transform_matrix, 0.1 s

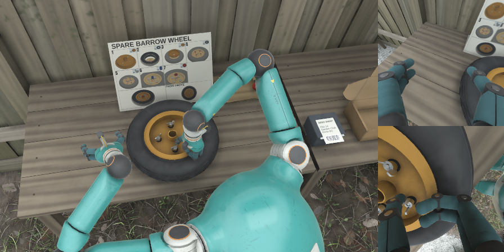R 351 -22 85, 1 1 -100, -100 -8 -1, 40, tips 0 -79 142, 12 -21 97, -12 -22 98. L 544 229 199, 81 -11 -58, -14 -99 -1, 105, tips 0 62 145, 12 -60 147, -12 -60 147. Base. Camera -115 394 1246, 42 -36 -84, -64 -77 1
right matrix: 0.081 -0.997 0.005 0.351 -0.997 -0.081 0.005 -0.022 -0.005 -0.006 -1.000 0.085; gripper: 0.040; thumb: 0.000 -0.079 0.142; index: 0.012 -0.021 0.097; middle: -0.012 -0.022 0.098
left matrix: 0.574 -0.144 0.806 0.544 -0.090 -0.990 -0.112 0.229 0.814 -0.008 -0.581 0.199; gripper: 0.105; thumb: 0.000 0.062 0.145; index: 0.012 -0.060 0.147; middle: -0.012 -0.060 0.147
base: 0.000 0.000 0.000

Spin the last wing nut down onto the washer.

right matrix: 0.079 -0.997 0.004 0.329 -0.997 -0.079 0.003 -0.013 -0.003 -0.004 -1.000 0.086; gripper: 0.038; thumb: 0.000 -0.077 0.143; index: 0.012 -0.022 0.097; middle: -0.012 -0.022 0.097
left matrix: 0.574 -0.143 0.806 0.543 -0.090 -0.990 -0.112 0.229 0.814 -0.008 -0.581 0.199; index: 0.012 -0.061 0.147
